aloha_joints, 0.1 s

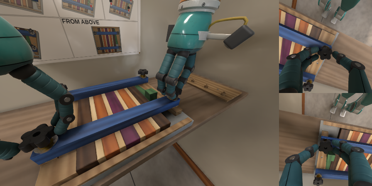R joints 61 63 -46 130 -97 98 145, 348 -193 90, 1 4 -100, -34 94 3, 35, tips 0 -27 145, 12 24 146, -12 25 146. L joints 110 50 -98 128 -87 66 -145, 320 76 89, 1 -1 -100, -46 89 -1, 35, tips 0 26 145, 12 -25 146, -12 -25 146. Torso joints 477. Base. Head -22 33. Camera 190 -33 210, 78 -31 -55, -37 -93 0
[1.913, 0.877, -1.703, 2.232, -1.517, 1.153, -2.531, 0.27, 0.000, 0.026, 0.145, 0.012, -0.025, 0.146, -0.012, -0.025, 0.146, 1.061, 1.106, -0.798, 2.264, -1.700, 1.712, 2.536, 0.27, 0.000, -0.027, 0.145, 0.012, 0.024, 0.146, -0.012, 0.025, 0.146, 0.477, 0.000, 0.000, 0.000, -0.382, 0.580]

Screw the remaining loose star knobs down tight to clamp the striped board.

[1.929, 0.880, -1.715, 2.230, -1.502, 1.140, -2.086, 0.37, 0.000, 0.032, 0.145, 0.012, -0.035, 0.146, -0.012, -0.030, 0.146, 1.078, 1.118, -0.814, 2.268, -1.692, 1.699, 2.086, 0.40, 0.000, -0.035, 0.145, 0.012, 0.030, 0.146, -0.012, 0.034, 0.146, 0.476, 0.000, 0.000, 0.000, -0.382, 0.580]
